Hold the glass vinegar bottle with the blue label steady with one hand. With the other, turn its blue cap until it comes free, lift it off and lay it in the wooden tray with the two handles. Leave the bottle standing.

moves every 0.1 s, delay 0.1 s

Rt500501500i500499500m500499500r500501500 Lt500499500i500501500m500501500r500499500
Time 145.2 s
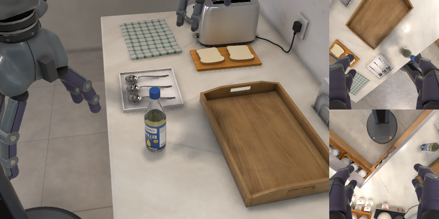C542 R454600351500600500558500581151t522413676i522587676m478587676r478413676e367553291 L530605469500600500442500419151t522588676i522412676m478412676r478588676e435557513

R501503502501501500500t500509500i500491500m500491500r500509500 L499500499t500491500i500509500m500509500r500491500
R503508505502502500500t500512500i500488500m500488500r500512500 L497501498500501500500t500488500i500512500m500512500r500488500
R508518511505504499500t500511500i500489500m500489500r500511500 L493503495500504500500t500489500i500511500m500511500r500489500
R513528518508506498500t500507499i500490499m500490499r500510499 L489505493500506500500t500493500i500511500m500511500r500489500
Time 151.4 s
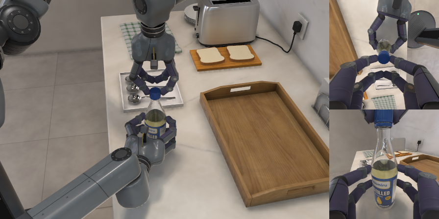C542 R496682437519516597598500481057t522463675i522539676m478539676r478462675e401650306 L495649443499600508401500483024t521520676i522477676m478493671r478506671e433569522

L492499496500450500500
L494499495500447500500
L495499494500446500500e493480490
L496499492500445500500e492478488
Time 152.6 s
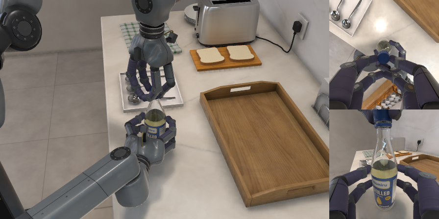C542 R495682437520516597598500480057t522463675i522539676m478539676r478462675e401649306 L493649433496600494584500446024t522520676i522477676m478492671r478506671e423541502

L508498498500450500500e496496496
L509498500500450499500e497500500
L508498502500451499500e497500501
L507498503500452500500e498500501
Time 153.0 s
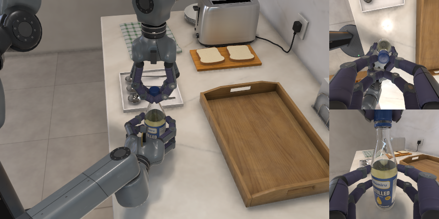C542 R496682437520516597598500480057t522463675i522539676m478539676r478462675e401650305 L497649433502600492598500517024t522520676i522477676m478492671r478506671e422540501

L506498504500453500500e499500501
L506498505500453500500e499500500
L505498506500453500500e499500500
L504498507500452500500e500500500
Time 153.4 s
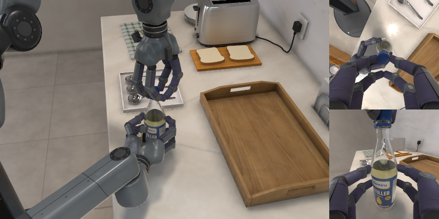C542 R495682437520516597598499480057t522462675i522538676m478539676r478462675e401650305 L500649435506600494563500577024t522520676i522477676m478492671r478506671e421540501

L503498508500453500500e500501501
L501497508500455500500e502507507
L500496507500458501500t500477490i500534485m500517491r500483491e504512513
L500495506500467501500e506514514
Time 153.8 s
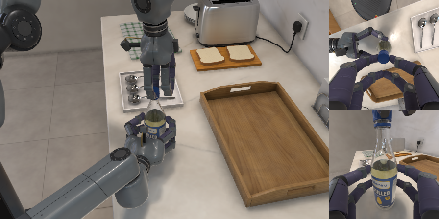C542 R496682437520516597598499480057t522463675i522539675m478539676r478462675e401650306 L501648438509600499501501600024t522520676i522476676m478492671r478506671e422543504

L499496505501477500500e505513512
L499498502501488500500e503507507
hold
Lt500480492i500530488m500513494r500487494
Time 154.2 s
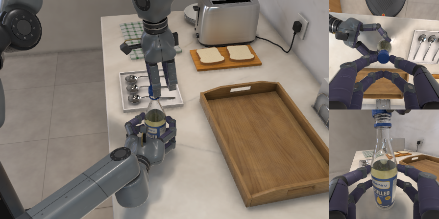C542 R496682437520516597598500480057t522463675i522539675m478539676r478462675e401650306 L501647439508600502479500598024t522520676i522476676m478492671r478506671e423546508

Lt500487495i500521492m500505498r500496498
L500499500t500489496i500518494m500501500r500499500
L501494500e500504504
L504487501m500502499e502509509
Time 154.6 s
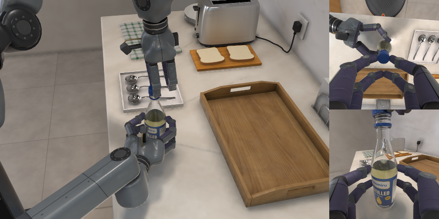C542 R496682437520516597598500480057t522463675i522539675m478539676r478462675e401650306 L501646439508600502480500598025t522521676i522476676m478491672r478507672e423547508

L513481503e510517514
L525481505e520521514
L541489508t500487495i500519493m500504498r500496498e530517505
L554499510t500488496i500518494m500503499r500497499
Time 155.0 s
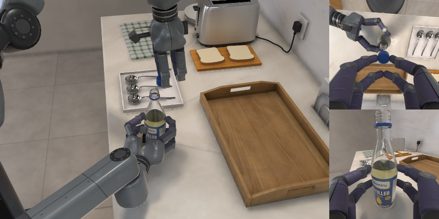C542 R496682437520516597598500480057t522463675i522539675m478539676r478462675e401650306 L512639442508600502480500598025t522521676i522476676m478491672r478507672e431554513

L559509511500500500500t500486495i500521492m500506497r500494497
L557517511t500483494i500525491m500509496r500491496
L552522511t500481492i500527489m500512494r500488494e534508485
L549525511t500478491i500531486m500515492r500485492e532509484
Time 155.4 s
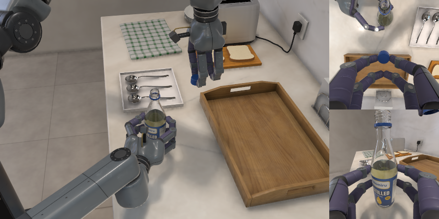C542 R496682437520516597598500480057t522463675i522539675m478539676r478462675e401650306 L536645447507600502480500598025t522520676i522476676m478492672r478506672e448559507

L548528509t500477490i500534485m500517491r500483491
L547533508
L544536509
L539538508
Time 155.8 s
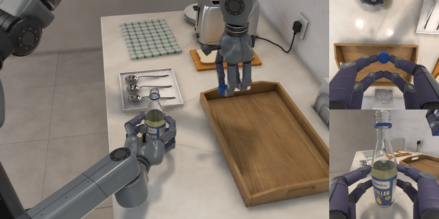C542 R496682437520516597598500480057t522463675i522539675m478539676r478462675e401650306 L556659451506600502480500598024t522520676i522477676m478492671r478506671e463566501

L535538507
L530540505
L527542504
L524545504e522517481
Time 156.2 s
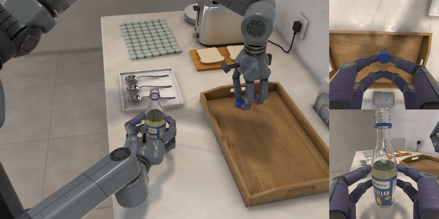C542 R496682437520516597598500480057t522463675i522539675m478539676r478462675e401650306 L570676454507600502479499598024t522520676i522477676m478492671r478506671e474575494

L521549503e521517479
L516546501e517516482
L509540500
L504529499
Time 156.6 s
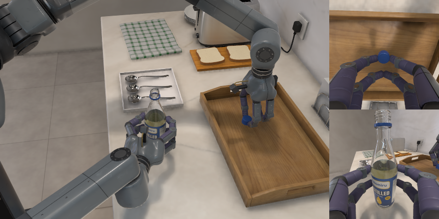C542 R496682437520516597598500480057t522463675i522539675m478539676r478462675e401650306 L577695455507600502479499598024t522520676i522477676m478492671r478506671e482583486

L501520499
L501511498i500532486m500516492r500485492
L500507498t500484494i500523492m500507497r500493497
L500504499t500489496i500517495m500501500r500499500
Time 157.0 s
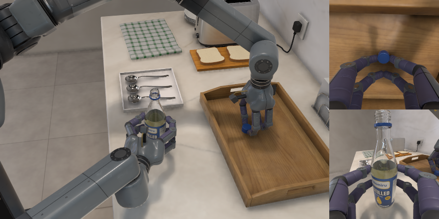C542 R496682437520516597598500480057t522463675i522539675m478539676r478462675e401650306 L578702455508600502480500598024t522520676i522477676m478492671r478506671e484585484

hold
Lt500488496i500518494m500503499r500498499
Li500517494m500502499r500498499
Rt500524493i500464488m500463487r500535489 Lt500489496i500515495
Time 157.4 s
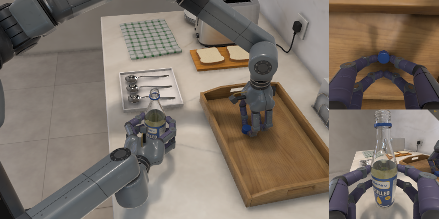C542 R496682437520516597598500480057t522463675i522539675m478539676r478462675e401650306 L578702455508600502480500598025t522521676i522476676m478491672r478507672e484586484

Rt500511497i500483496m500483496r500517496 Lt500495498i500507498m500501499r500499499
Rt500499500i500500501m500500501r500500501 L500500500t500501500i500499500m500499500r500501500
Rt500498500i500501500m500502500r500499500 L500499500t500502500i500498500m500498500r500502500
Rt500498500i500502500m500503500r500498500 L500498499t500502500i500497500m500497500r500503500
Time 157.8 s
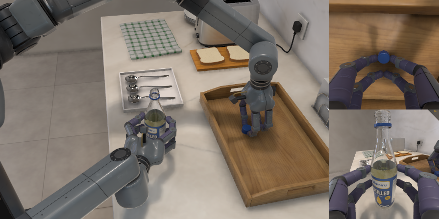C542 R496682437520516597598500480061t522460675i522541676m478541676r478459676e401650306 L578702455508600502480500598029t522523677i522474677m478490672r478508672e484585484

R499500497t500497500i500503500m500503500r500497500 L500496499t500503500i500497500m500496501r500504501
R499500494t500491500i500509500m500509500r500491500 L500493500t500508499i500492499m500486502r500515502
R497499488t500481500i500518500m500516500r500483500 L499488500t500515499i500485499m500477503r500525503
R495498482t500482501i500518500m500517500r500483500e493497488 L499481499t500516500i500484500m500475503r500527503
